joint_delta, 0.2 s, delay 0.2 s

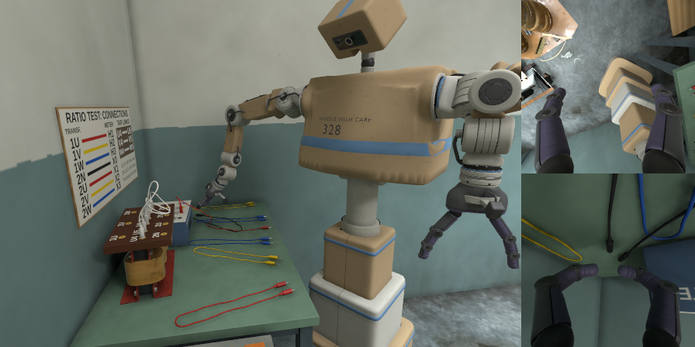R joints 26 86 -111 82 15 -31 59, 148 -752 49, 30 -57 -77, 89 47 0, 25, tips 0 -21 130, 0 21 130. L joints 120 56 -128 141 -69 0 -72, 251 330 237, 0 0 -100, 47 -88 0, 126, tips 0 75 146, 0 -74 147. Torso joints 585. Base. Camera 880 400 531, -69 -69 -23, -70 71 -3

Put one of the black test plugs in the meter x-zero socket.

R539429411389523543541499t500500500i500500500 B500500500
